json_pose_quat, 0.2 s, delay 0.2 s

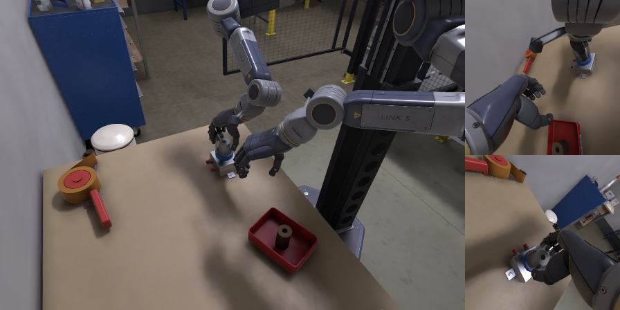R 438 -12 883, 0 0 -100, 62 -79 0, 55, tips 16 15 124, 22 85 126, 3 84 125, -12 77 122, -27 79 109. L 420 209 973, 0 -1 -100, -83 56 -1, 47, tips 15 -16 124, 21 -78 125, 4 -78 125, -12 -79 122, -28 -81 109. Base. Camera 648 656 1471, -25 -70 -67, -94 33 1
{"right": {"position": [0.438, -0.012, 0.883], "rotation": [0.000, -0.945, -0.327, 0.001], "gripper": 0.055, "thumb": [0.016, 0.015, 0.124], "index": [0.022, 0.085, 0.126], "middle": [0.003, 0.084, 0.125], "ring": [-0.012, 0.077, 0.122], "little": [-0.027, 0.079, 0.109]}, "left": {"position": [0.420, 0.209, 0.973], "rotation": [0.001, 0.468, -0.884, 0.003], "gripper": 0.047, "thumb": [0.015, -0.016, 0.124], "index": [0.021, -0.078, 0.125], "middle": [0.004, -0.078, 0.125], "ring": [-0.012, -0.079, 0.122], "little": [-0.028, -0.081, 0.109]}, "base": [0.000, 0.000, 0.000]}

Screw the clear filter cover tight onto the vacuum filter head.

{"right": {"position": [0.437, -0.013, 0.883], "rotation": [0.002, -0.721, -0.693, -0.001], "gripper": 0.063, "thumb": [0.015, 0.008, 0.124], "index": [0.021, 0.086, 0.126], "middle": [0.004, 0.085, 0.125], "ring": [-0.012, 0.084, 0.122], "little": [-0.027, 0.087, 0.109]}, "left": {"position": [0.420, 0.209, 0.974], "rotation": [0.000, 0.468, -0.884, 0.003], "thumb": [0.016, -0.016, 0.124], "ring": [-0.012, -0.078, 0.122], "little": [-0.027, -0.081, 0.109]}}
